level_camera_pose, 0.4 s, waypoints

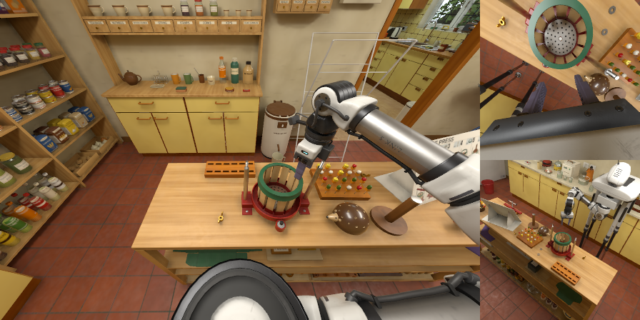R 199 367 337, 0 100 0, 70 0 72, 56. Base. Head 0 44. Camera 667, 0 69 72, 100 0 0
R550592334500600500570500572056 B500500500 E500500

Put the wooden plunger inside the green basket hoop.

R550592334499600501570500572056 B496437500 E498500
